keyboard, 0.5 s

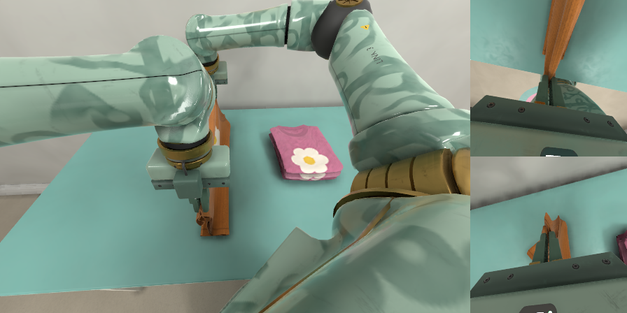R -81 281 550, -1 91 40, 100 -1 5, 5. L -64 284 128, 0 98 -18, 100 1 5, 4. Base. Head -41 49. Camera 451, 0 75 66, 100 0 0

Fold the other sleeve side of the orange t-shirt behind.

R> d36 r16 w2 x5 L> d36 r16 w3 x4
